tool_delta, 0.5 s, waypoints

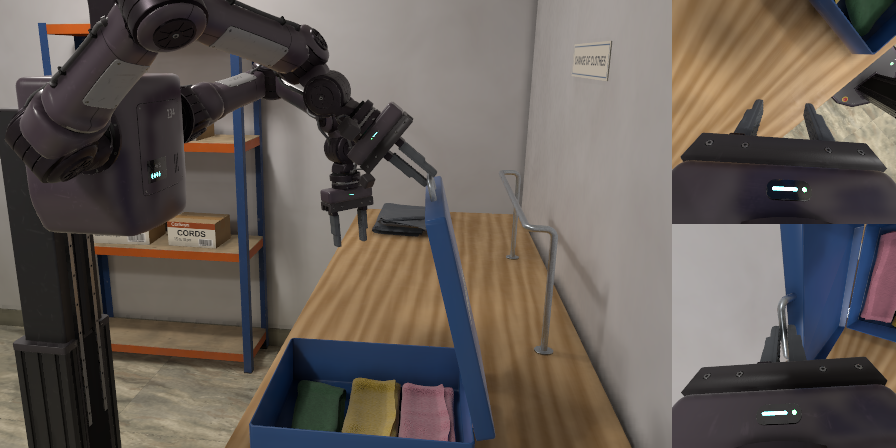R 147 186 1001, 78 62 -11, -61 78 10, 10. L 32 401 1364, 9 100 -2, -88 7 -47, 56. Base. Camera 674, 0 26 97, 100 0 0

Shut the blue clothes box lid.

R501568463490501499498 L501500500 B500500500
